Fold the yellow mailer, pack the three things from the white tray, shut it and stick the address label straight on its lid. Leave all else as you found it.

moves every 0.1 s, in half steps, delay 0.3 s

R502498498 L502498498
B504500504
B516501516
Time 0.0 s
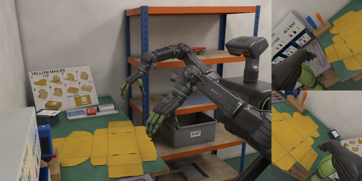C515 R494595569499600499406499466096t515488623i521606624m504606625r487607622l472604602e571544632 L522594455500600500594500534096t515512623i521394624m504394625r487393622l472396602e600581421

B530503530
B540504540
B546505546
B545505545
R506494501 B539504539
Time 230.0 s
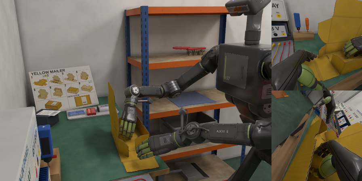C515 R487634529476597494511496401044t512518624i521577625m504578625r488578622l472580609e553596599 L513625476474574562596514523096t515511623i521396625m503395625r487395622l472396603e609576407

R528502510498494498500i500501500
R519504508500496498500
Rt504498501
hold
hold
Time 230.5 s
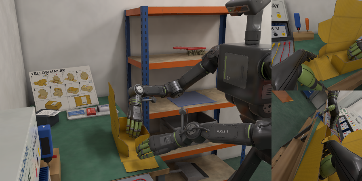C515 R494634532476597492518496402045t515518624i521577625m504578625r488578622l472580609e557598604 L513625476474574562596514523096t515511623i521396625m503395625r487395622l472396603e609576407

R503498503t504497501i500499500 L468502495500508498500
R503492503 L437504490500514498500
R502492502 L431500489500514498500
Rt499500500 L441500489500512498500
Rt497501499 L447498497500510500500
L458502522498516500500
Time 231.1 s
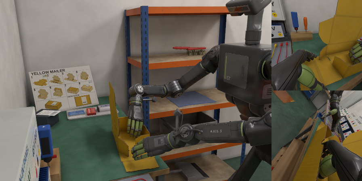C515 R495633532477597492518496402047t518515625i521577625m504578625r488578622l472580609e557597604 L506626475478574564597513518096t515511623i521396625m504395625r487395622l472396603e601570409

Rt498501499 L470504543495522497500i500501500m500501500
L485502550495520497500t501495501i500503501m501502500e447476564
L501504543497514497500t500499500i500499500m500501500
L519506527498502500500i500499500
R502496498 L530500515500492500500
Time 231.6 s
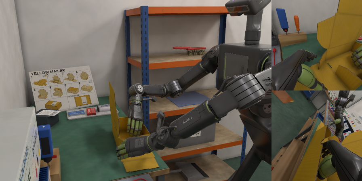C515 R495633532477597492518496402046t516516624i521577625m504578625r488578622l472580609e557597605 L492627479491575565599512500096t515511623i521397625m504395625r487395622l472396603e576548427

L537500508500488500500t500501500
L535498510500488500500
L533498509500488500500
L533498509500488500500
L533498507500488502500
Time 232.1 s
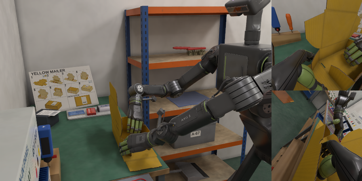C515 R495633532477597492518496402046t516516624i521577625m504578625r488578622l472580609e557597605 L497628485490576564599511503096t515511623i521395625m504396625r487395622l472396603e583558419

R502500500 L527496506500488502500
R502510500 L516496503
R502518500
R502512500
hold
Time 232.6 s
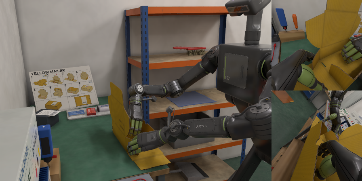C515 R494633532477597492518496402046t516516624i521577625m504578625r488578622l472580609e557597605 L504628487483576562598511514096t515510624i521395625m504396625r487395622l472396603e594572414

R502512502t500501501
R502512502
Ri500501500 L503500503500498502500t500497501i500501500m500501500r500506500l500504502
R502514502 L507504504497494505500t500491502i500503501m500502500l500505503
R502516502 L509506504494490507500t500482503i500508502m500505500l500504502
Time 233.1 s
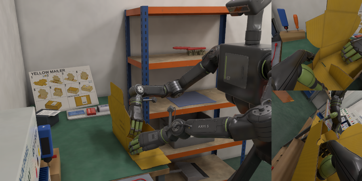C515 R495634532476597492518496402046t515516624i521577625m504578625r488578622l472580609e557598604 L505628487483576562598511514096t515510624i521395625m504396625r487395622l472396603e594572414

Rt500501501 L509504504494488509500t501469503i499515504m500508501r500502500
L507504506496488509500t501471501i499515503m500508501
L507504508496490507500t502465497i499519503m500509501
Rt500502500 L504504509495490503500t501481497i500511501m500505500
L500502510494490501500t499521498i501495497m500507499r500511500l500510504
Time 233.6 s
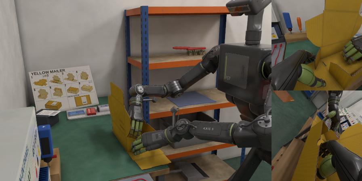C515 R495634532476597493518497402047t515516625i521578625m504578625r488578622l472580609e557598604 L506629488473577558596518521070t515488627i520404627m504402626r488401622l472401605e599580415

L499502514494492499500t499529499i502493494l500509504
L497502516495492497500i502491493l500506502
L494500517492492492500t500507499i502496494m500504500r500506500l500504501
L490500527486492489500l500504501
L486500534483492484500i500504501m501500500l500502500
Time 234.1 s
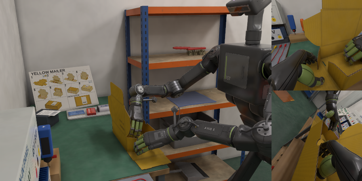C515 R495634532476597493518497402046t515516625i521578625m504578625r488578622l472580609e557598604 L507630490467579551594520529061t515488625i521413626m504412625r488411622l472409609e600587419

L483500541480492479500t500494500i500508504m500501500
Ri500499500 L478500546476492476500t500493500i500509504
L477500550478492477500t500496500i500505502m500501500l499496499
L477498550480492479500t500505500i500497501m500497500r500496500l499493498
L480498547480492481500t500510500i500492500m500496500r500495500
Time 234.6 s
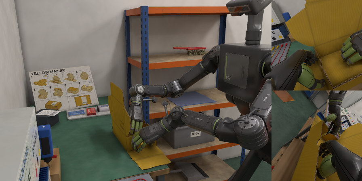C515 R495634532476597493518497402046t515516625i521578625m504578625r488578622l472580609e557598604 L503631498476590536593511535060t515489625i521415624m504414625r488415622l474417611e589586428

L483498539483492484500t500510500i500492500m500496500l499493498
Rt501502500 L491498523t501508499i501494499
L496498507498500498500t501505499i500498500m501498500
Lt501504499m501498500
Ri500501500 Lt501503500i500501500
